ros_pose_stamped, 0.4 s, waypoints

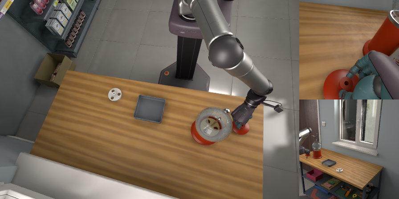R 489 353 35, 22 26 -94, 76 -65 0, 14, tips 15 27 124, 15 66 126, 7 45 63, -10 43 56, -22 41 51. Base. Camera 735 28 939, -31 -20 -93, -23 96 -14
pose: {position: {x: 0.4887, y: 0.3532, z: 0.0348}, orientation: {x: -0.894, y: -0.415, z: -0.155, w: 0.071}}
gripper: {position: 0.0140}
thumb: {thumb_x: 0.0153, thumb_y: 0.0269, thumb_z: 0.1245}
index: {index_x: 0.0151, index_y: 0.0665, index_z: 0.1255}
middle: {middle_x: 0.0066, middle_y: 0.0453, middle_z: 0.0631}
ring: {ring_x: -0.0099, ring_y: 0.0430, ring_z: 0.0562}
little: {little_x: -0.0217, little_y: 0.0414, little_z: 0.0512}
base: {forward: 0.0000, left: 0.0000, turn_left: 0.000}

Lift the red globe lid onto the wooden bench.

pose: {position: {x: 0.4889, y: 0.3529, z: 0.0331}, orientation: {x: -0.894, y: -0.415, z: -0.154, w: 0.071}}
gripper: {position: 0.0298}
thumb: {thumb_x: 0.0152, thumb_y: 0.0173, thumb_z: 0.1245}
index: {index_x: 0.0151, index_y: 0.0788, index_z: 0.1255}
middle: {middle_x: 0.0066, middle_y: 0.0446, middle_z: 0.0711}
ring: {ring_x: -0.0099, ring_y: 0.0406, ring_z: 0.0627}
little: {little_x: -0.0218, little_y: 0.0391, little_z: 0.0564}
base: {forward: -0.0001, left: 0.0000, turn_left: 0.000}
